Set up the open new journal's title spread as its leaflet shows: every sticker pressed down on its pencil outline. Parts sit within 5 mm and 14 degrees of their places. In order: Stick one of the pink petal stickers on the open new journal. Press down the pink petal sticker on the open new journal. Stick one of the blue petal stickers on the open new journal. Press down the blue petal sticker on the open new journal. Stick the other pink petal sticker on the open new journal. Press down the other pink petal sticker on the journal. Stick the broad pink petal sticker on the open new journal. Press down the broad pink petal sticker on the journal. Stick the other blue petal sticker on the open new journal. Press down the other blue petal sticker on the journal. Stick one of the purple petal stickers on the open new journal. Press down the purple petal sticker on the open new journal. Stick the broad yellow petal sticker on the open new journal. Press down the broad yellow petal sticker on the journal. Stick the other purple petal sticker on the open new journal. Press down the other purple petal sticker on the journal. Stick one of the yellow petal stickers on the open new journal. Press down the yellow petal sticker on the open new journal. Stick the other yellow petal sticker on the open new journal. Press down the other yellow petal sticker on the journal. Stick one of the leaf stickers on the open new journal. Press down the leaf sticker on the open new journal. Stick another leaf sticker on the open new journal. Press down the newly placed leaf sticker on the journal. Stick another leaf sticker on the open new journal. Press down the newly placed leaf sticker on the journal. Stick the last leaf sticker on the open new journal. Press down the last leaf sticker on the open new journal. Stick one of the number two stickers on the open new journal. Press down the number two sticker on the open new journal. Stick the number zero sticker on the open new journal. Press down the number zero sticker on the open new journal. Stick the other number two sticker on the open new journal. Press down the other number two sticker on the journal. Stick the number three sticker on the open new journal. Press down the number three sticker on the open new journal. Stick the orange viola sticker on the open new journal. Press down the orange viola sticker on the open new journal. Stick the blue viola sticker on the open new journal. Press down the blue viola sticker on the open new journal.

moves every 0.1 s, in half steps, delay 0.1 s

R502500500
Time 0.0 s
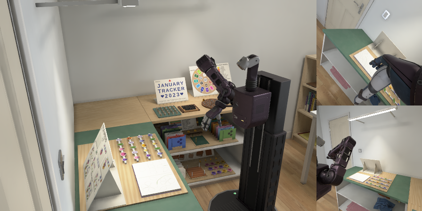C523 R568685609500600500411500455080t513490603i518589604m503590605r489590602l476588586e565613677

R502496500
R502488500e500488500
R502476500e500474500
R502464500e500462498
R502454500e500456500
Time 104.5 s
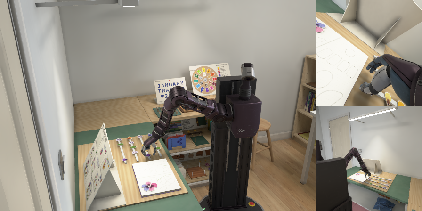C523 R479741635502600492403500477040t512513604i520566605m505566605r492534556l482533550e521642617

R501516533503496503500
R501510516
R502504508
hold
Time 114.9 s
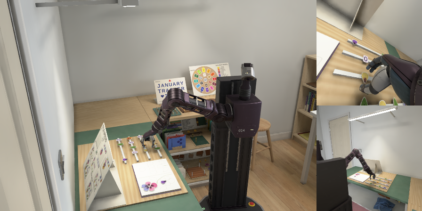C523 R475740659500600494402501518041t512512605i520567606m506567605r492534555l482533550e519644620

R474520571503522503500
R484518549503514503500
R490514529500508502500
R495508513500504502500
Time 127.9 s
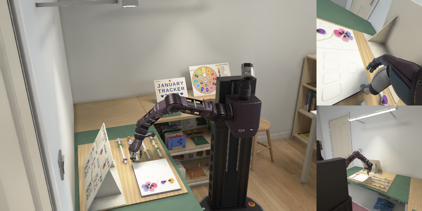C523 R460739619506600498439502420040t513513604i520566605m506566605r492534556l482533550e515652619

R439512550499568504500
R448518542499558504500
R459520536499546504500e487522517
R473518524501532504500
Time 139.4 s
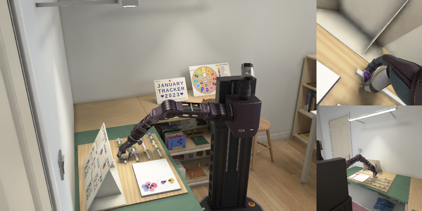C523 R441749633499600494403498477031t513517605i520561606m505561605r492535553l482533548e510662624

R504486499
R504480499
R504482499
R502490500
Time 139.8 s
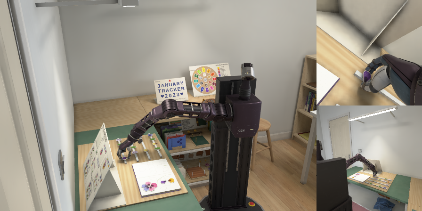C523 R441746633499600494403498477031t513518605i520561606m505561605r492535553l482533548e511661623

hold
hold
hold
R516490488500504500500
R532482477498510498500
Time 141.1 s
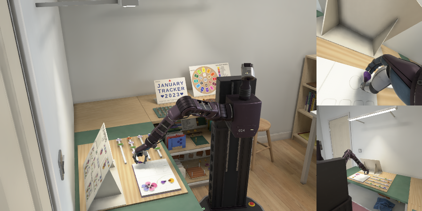C523 R469740609495599485401498516031t513517604i520560605m505560605r492535553l482533548e534647595

R601506419490538502500
R598508423490536502500
R584512433492532502500
R566516447494524501500
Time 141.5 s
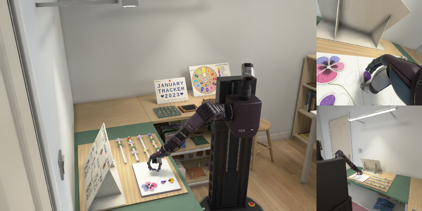C523 R489741592489597481409497542031t513517604i520560605m505560605r492535553l482533548e558649579

R547520463496516501500
R532518477498510500500
R514514489498506500500
R505512497
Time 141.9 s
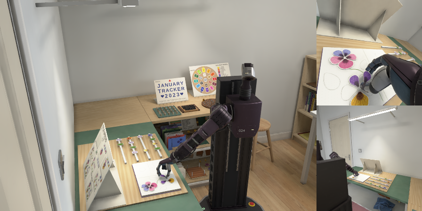C523 R499745583485597480416498554031t513517604i520560605m505560605r492535553l482533548e571654573

R500510502
R500506502t500504500i500499500
hold
hold
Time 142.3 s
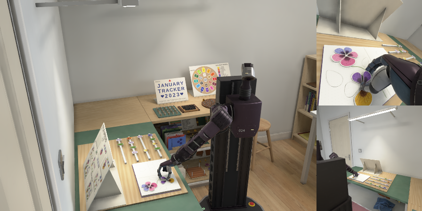C523 R499747583484597479416498554031t513517604i520560605m505560605r492535553l482533548e571656573

hold
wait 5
R501498504
hold
hold
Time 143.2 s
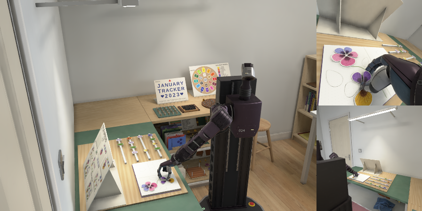C523 R499747583484597479416498554031t513517605i520561605m505561605r492535553l482533548e571656573

hold
Rt499502500i500499500m500499500
Rt500501500i500499500m500499500
Rt500498500i500502500m500502500
Rt500496500i500504500m500504500
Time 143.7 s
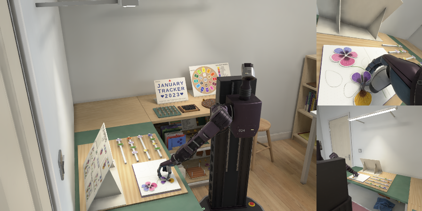C523 R499747583484597479416498554031t513517605i520561605m505561605r492535553l482533548e571656573

Rt500496500i500504500
hold
hold
Rt500496500
R502496500
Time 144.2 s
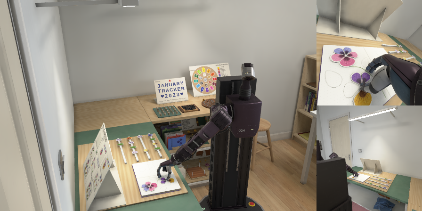C523 R499747583484597479416498554037t513515605i520565605m506565605r492535553l482533548e571656573

R502492500t500495500
R502488502
R502488502t499500500r500500501l500500501
R500490502r500500502
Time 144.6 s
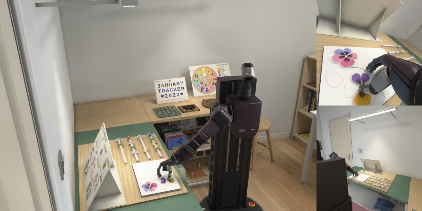C523 R499745583484597479416498554041t513511605i520565605m506565605r492535553l482533548e571655573

R500492502t499502500m500501500
Rl500500501
Rt500501500r500499501l500500501
R502498502
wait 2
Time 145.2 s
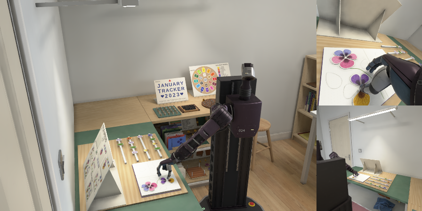C523 R499744583484597479416498554040t512513605i520565605m506566605r492534555l482533550e571654573

hold
R509500494497500495500
R515500486494500489500
R519500482491500486500
R517504482491500486500
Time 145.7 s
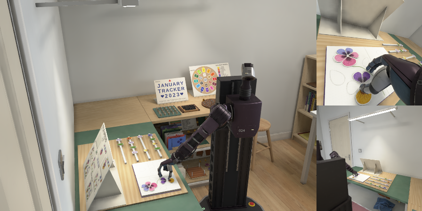C523 R501744581489597477416503554040t512513605i520565605m506566605r492534555l482533550e570651575

R512510489494500491500
R505516495497500497500
R502512500
R502506500
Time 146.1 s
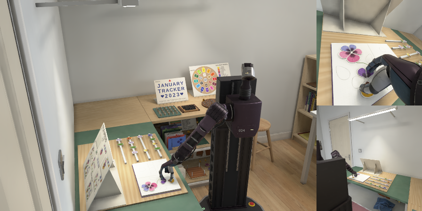C523 R503746579494596473417510554039t512513605i520565605m506565604r492534555l482533550e566649576

R502496500
R502486500m499501502
R502474500
R502468502
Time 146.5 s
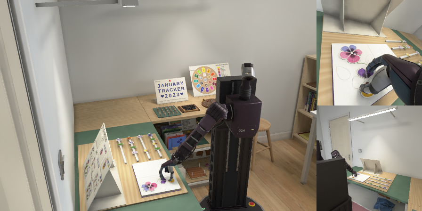C523 R503745579494596473417510554040t512513605i520565605m505566605r492534555l482533550e566648577

R502476502m500499500
R500486502
R500494502
hold
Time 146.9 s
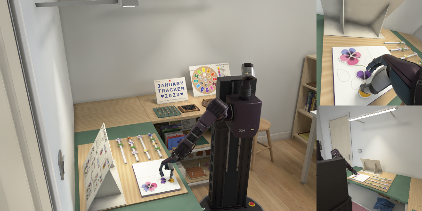C523 R503740579494596473417510554039t512513605i520565605m505565606r492534555l482533550e567644579

hold
R497490515500496500500i500501500m500501500
R491484533502490500500
R480480558504482499500
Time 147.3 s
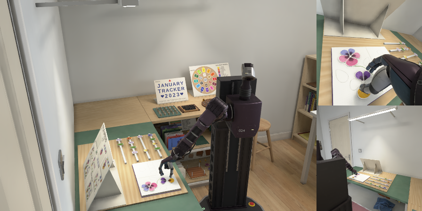C523 R502739580495596473416510553040t512513605i520565605m505566606r492534555l482533550e567643579

R472484578506476501500
R464490596509470502500e432484535
R460496609511466502500e419494542
R458500618511464502500e410504546
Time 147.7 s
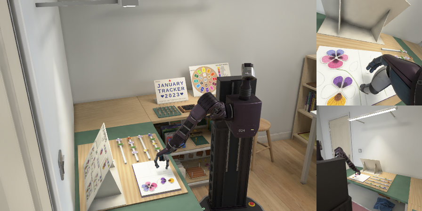C523 R497737594498597477409508540040t512513605i520566605m505566606r492534555l482533550e557639585

R460504615509466502500e410514546
R460506615509466504500e409522551
R460506615510466506500e412530556
R460506615510464506500
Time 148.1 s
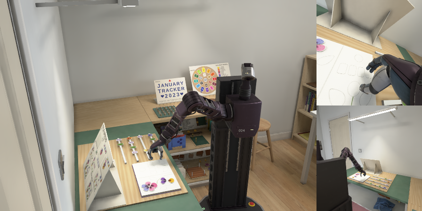C523 R488738620502599484401504513040t512513605i520566605m505566606r492534555l482533550e539640595

R459508613510464506500
R461510613510466506500
R464514608508468507500
R470518590505474505500e441554566
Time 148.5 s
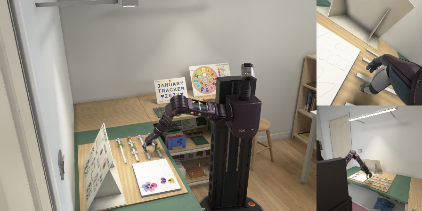C523 R480740644502600491401501488040t512513605i520566605m505566606r492534555l482533550e522649608

R475522573505478505500
R483520547503486503500
R492514528503492503500
R497508513
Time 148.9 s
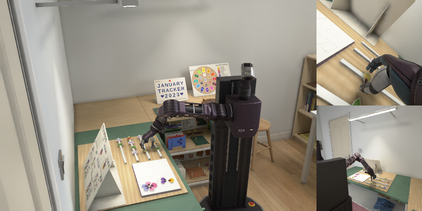C523 R475744657501600494403499474040t512513605i520566605m505566606r492534555l482533550e513659619

R499504506500498502500
hold
hold
hold
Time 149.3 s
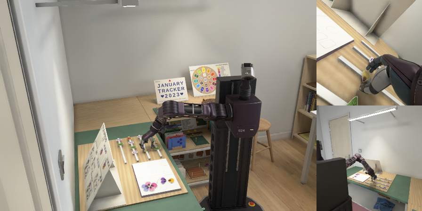C523 R474745659500600494404498473040t512513605i520566605m505566606r492534555l482533550e512661621

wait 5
R502500498
hold
hold
hold
R496504499
R491508498502500500500
R492514500
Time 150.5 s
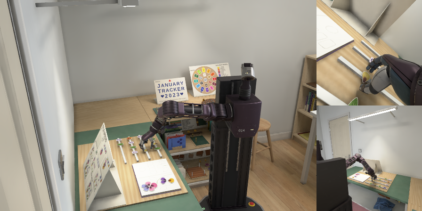C523 R474745659500600494404498473040t512513605i520566605m505566606r492534555l482533550e511661621

R498516498
R500512500
hold
hold
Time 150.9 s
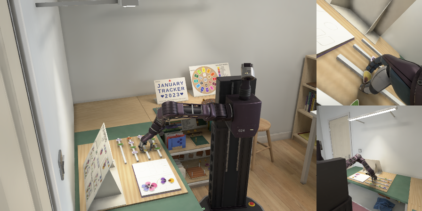C523 R472749659500600495404499473040t512513605i520566605m505566606r492534555l482533550e511663622

hold
Rt500505500i500495500m500494500
R502498498498498502500
Rt500505500i500495500m500494500
R502498500500500500500t500501500i500499500m500499500
Rt500503500i500499500m500499499
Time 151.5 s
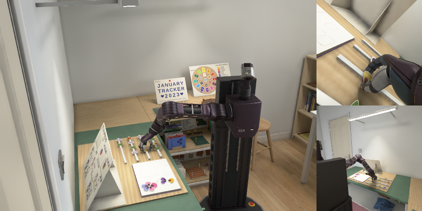C523 R472748658499600494404498472032t512516605i520561605m505561606r492534555l482533550e511663622

Rr499501498l500500499
Rt500504499i500498499m500497499l500500498
hold
Ri500498500r500500499
hold
R502494500
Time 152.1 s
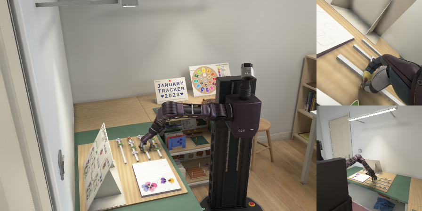C523 R472748658500600494404498473031t512517604i520560605m505561605r491534553l482533548e511663622

R504488499
R504482499
R502480500
R502486498
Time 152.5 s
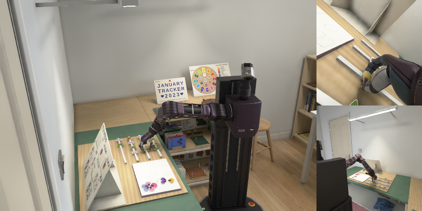C523 R473747658500600494404498473031t512517604i520560606m505561605r491534553l482533548e511662621

hold
hold
hold
R508492488500508500500
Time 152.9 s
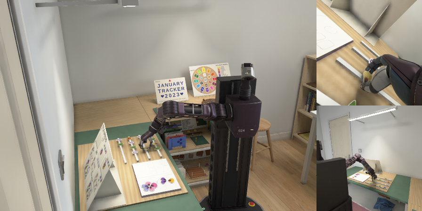C523 R473745658500600495404498473031t512517604i520560606m505561605r491534553l482533548e512661621

R513484475500518500500
R521478455500532500500
R528478439500546500500
R536482421500558498500
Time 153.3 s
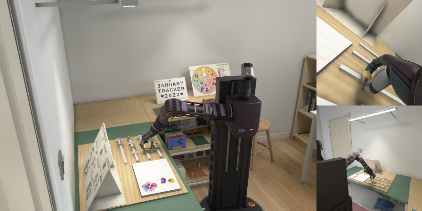C523 R475742652499600494401498488031t512517604i520560606m505560605r491534553l482533548e515657616

R540488411502564498500
R544494409501566496500
R544498409499568496500
R544498409500568498500
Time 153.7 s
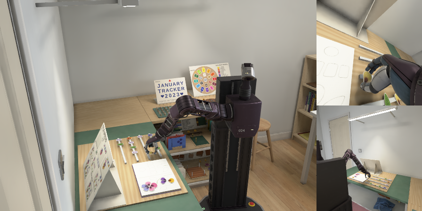C523 R483740634498600495406500533031t512517604i520560606m505560605r491534553l482533548e530647599

R542498409500568498500
R544500409500568498500
R542500411497566497500
R542500411497566497500e552516466
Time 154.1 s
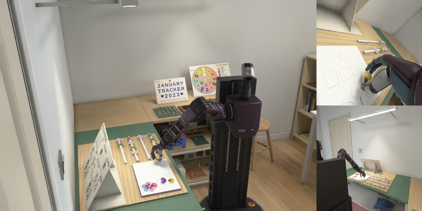C523 R491740616496600496432501573031t512517604i520560606m505560605r491534553l482533548e548645586

R542500409498568498500e544526466
R542506409498566498500
R539508414498564498500
R531514428498554498500
